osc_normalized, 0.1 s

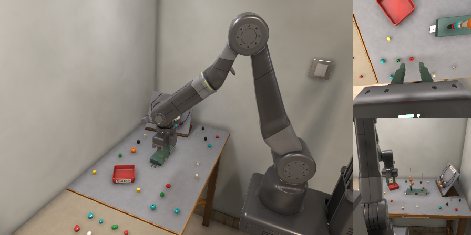R 505 36 136, 0 0 -100, 0 -100 0, 35. Base. Camera 162 775 748, 33 -82 -47, -91 -40 5

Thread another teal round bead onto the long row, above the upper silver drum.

[-0.027, 0.128, -0.063, 0.000, 0.000, 0.000, 0.37, 0.000, 0.000, 0.000]
